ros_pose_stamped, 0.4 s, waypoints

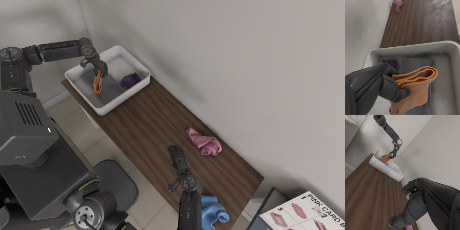R 404 -233 990, 16 34 -93, 40 84 37, 64, tips 13 1 104, 17 78 105, 4 78 105, -10 78 102, -23 78 90. L 440 408 953, -29 28 -91, -65 64 41, 8, tips 14 -29 104, 17 -50 104, 3 -49 104, -10 -47 103, -23 -48 92. Base. Camera 188 -304 1828, 40 24 -89, 70 -70 13
right_pose: {position: {x: 0.4036, y: -0.2327, z: 0.9905}, orientation: {x: 0.219, y: 0.957, z: 0.185, w: 0.041}}
right_gripper: {position: 0.0643}
right_thumb: {thumb_x: 0.0128, thumb_y: 0.0011, thumb_z: 0.1045}
right_index: {index_x: 0.0172, index_y: 0.0779, index_z: 0.1049}
right_middle: {middle_x: 0.0036, middle_y: 0.0781, middle_z: 0.1052}
right_ring: {ring_x: -0.0102, ring_y: 0.0783, ring_z: 0.1022}
right_little: {little_x: -0.0228, little_y: 0.0784, little_z: 0.0904}
left_pose: {position: {x: 0.4397, y: 0.4081, z: 0.9534}, orientation: {x: 0.379, y: -0.902, z: -0.192, w: 0.081}}
left_gripper: {position: 0.0082}
left_thumb: {thumb_x: 0.0144, thumb_y: -0.0288, thumb_z: 0.1042}
left_index: {index_x: 0.0168, index_y: -0.0499, index_z: 0.1045}
left_middle: {middle_x: 0.0029, middle_y: -0.0493, middle_z: 0.1043}
left_ring: {ring_x: -0.0103, ring_y: -0.0470, ring_z: 0.1027}
left_little: {little_x: -0.0231, little_y: -0.0478, little_z: 0.0918}
base: {forward: 0.0000, left: 0.0000, turn_left: 0.000}

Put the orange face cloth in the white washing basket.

right_pose: {position: {x: 0.4035, y: -0.2328, z: 0.9904}, orientation: {x: 0.219, y: 0.957, z: 0.186, w: 0.041}}
right_gripper: {position: 0.0645}
right_thumb: {thumb_x: 0.0128, thumb_y: 0.0008, thumb_z: 0.1044}
right_middle: {middle_x: 0.0035, middle_y: 0.0777, middle_z: 0.1054}
right_ring: {ring_x: -0.0103, ring_y: 0.0788, ring_z: 0.1023}
right_little: {little_x: -0.0228, little_y: 0.0788, little_z: 0.0905}
left_pose: {position: {x: 0.4827, y: 0.3659, z: 0.8988}, orientation: {x: 0.374, y: -0.890, z: -0.241, w: 0.099}}
left_gripper: {position: 0.0000}
left_thumb: {thumb_x: 0.0140, thumb_y: -0.0433, thumb_z: 0.0989}
left_index: {index_x: 0.0168, index_y: -0.0431, index_z: 0.1023}
left_middle: {middle_x: 0.0031, middle_y: -0.0473, middle_z: 0.1034}
left_ring: {ring_x: -0.0107, ring_y: -0.0469, ring_z: 0.1023}
base: {forward: 0.0000, left: -0.0001, turn_left: 0.000}
